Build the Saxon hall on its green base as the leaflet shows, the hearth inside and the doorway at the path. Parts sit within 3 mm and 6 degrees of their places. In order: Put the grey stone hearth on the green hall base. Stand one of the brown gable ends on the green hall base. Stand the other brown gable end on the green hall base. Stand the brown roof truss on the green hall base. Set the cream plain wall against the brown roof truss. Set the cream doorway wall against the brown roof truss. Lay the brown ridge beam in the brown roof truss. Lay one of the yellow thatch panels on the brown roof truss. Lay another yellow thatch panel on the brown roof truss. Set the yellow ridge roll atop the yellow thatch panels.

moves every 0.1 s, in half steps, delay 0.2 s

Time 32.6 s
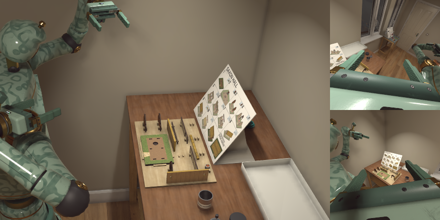C534 R423677507561511578579482441110e449708449 L460667625555526420420489441110e404717690

R488458497500500497500e490458497 L501462502e487454500
R489460496500500497500e494458499 L501464502e486454501
R489464496500500497500e497460502 L500468500e484458502
R493472498e501464504 L500474500e484464502
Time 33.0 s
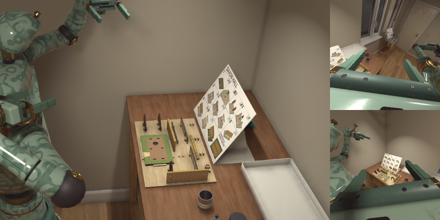C534 R420668506562510578578480441110e447699449 L461659626555526420420489441110e401708690

R494478499502500499500e500474503 L500480500e487472502
R497488500e498488501 L500490500501500502500e491482504
R499494498 Le495490504
hold
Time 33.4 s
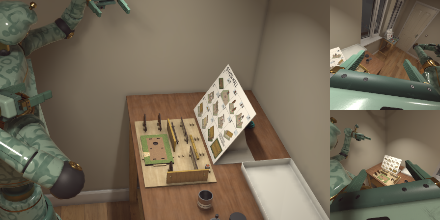C534 R419662506562508578578480441110e447692449 L461653626555526420420489441110e398700690

hold
L498498501
hold
B501500499
B504499495
B508498487
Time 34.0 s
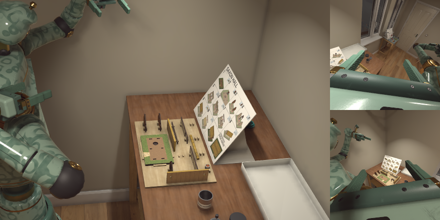C534 R419661505562508578578480441110e446692449 L461653626555527421420488441110e397699691

B513497479
B518496472
B522495466
B525494461
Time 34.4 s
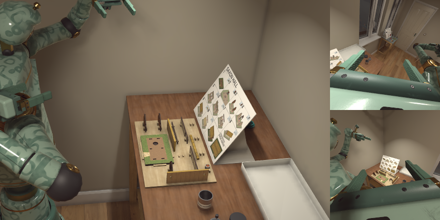C534 R420661504565508575575480437110e446692447 L468653622551527418417489445110e405699690

B528493456
B531492452
B532492451
B532492450
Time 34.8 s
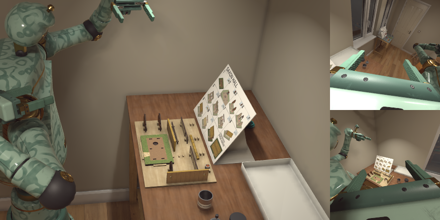C534 R424661499574508567567480429110e443692440 L485653611541527413412488455110e429699686

B531492451
B530492452
B529493456
B526494460
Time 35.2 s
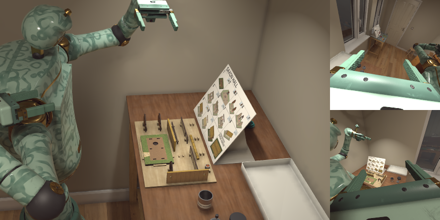C534 R428661492582508556556480420110e438692431 L504653594528527408406488468110e460699677

B522495466
B518496472
B513497480
B508498487
